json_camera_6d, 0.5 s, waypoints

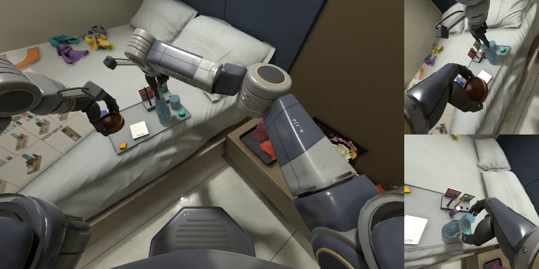R -180 -179 594, 0 58 82, -16 -81 57, 57, tips 15 10 124, 24 83 125, 7 83 125, -10 40 66, -22 40 59. L -275 -42 436, 0 58 82, 6 81 -58, 67, tips 16 -3 125, 24 -85 126, 6 -85 125, -10 -43 56, -22 -42 51. Base. Head 0 54. Camera 759, 0 -58 -81
{"right": {"position": [-0.180, -0.179, 0.594], "rotation": [-0.987, 0.130, -0.096, -0.161, -0.807, 0.568], "gripper": 0.057, "thumb": [0.015, 0.010, 0.124], "index": [0.024, 0.083, 0.125], "middle": [0.007, 0.083, 0.125], "ring": [-0.010, 0.040, 0.066], "little": [-0.022, 0.040, 0.059]}, "left": {"position": [-0.275, -0.042, 0.436], "rotation": [0.998, -0.044, 0.035, 0.056, 0.815, -0.577], "gripper": 0.067, "thumb": [0.016, -0.003, 0.125], "index": [0.024, -0.085, 0.126], "middle": [0.006, -0.085, 0.125], "ring": [-0.010, -0.043, 0.056], "little": [-0.022, -0.042, 0.051]}, "base": [0.000, 0.000, 0.000], "head": [-0.001, 0.950]}

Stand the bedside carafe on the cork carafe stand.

{"right": {"position": [-0.181, -0.154, 0.629], "rotation": [-0.984, 0.142, -0.104, -0.176, -0.804, 0.568], "gripper": 0.057, "thumb": [0.015, 0.010, 0.124], "index": [0.024, 0.083, 0.125], "middle": [0.007, 0.083, 0.125], "ring": [-0.010, 0.040, 0.066], "little": [-0.022, 0.040, 0.059]}, "left": {"position": [-0.275, -0.042, 0.436], "rotation": [0.998, -0.044, 0.035, 0.056, 0.815, -0.577], "gripper": 0.053, "thumb": [0.016, -0.022, 0.124], "index": [0.023, -0.076, 0.125], "middle": [0.006, -0.077, 0.124], "ring": [-0.011, -0.043, 0.056], "little": [-0.021, -0.041, 0.051]}, "base": [0.000, 0.000, 0.000], "head": [-0.002, 0.950]}
